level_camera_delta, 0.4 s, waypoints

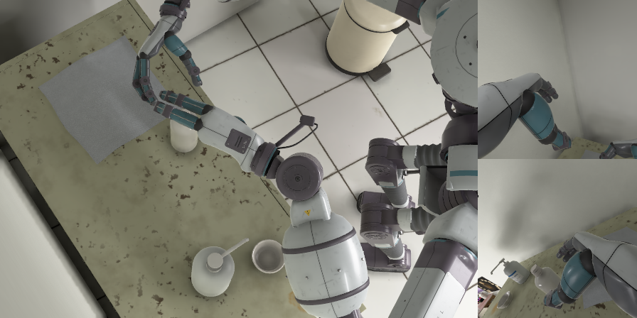R -29 1426 705, 42 40 -81, -89 3 -45, 92, tips 21 2 153, 30 114 155, 6 114 154. L 4 1171 532, -59 60 54, 71 71 -1, 95, tips 22 0 153, 30 -116 155, 6 -116 154. Camera 1565, 8 93 35, 100 -9 0

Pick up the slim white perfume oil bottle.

R494515487489496498500t500500500i500499500m500500500 L495501514506501506499t500500500i500500500m500500500
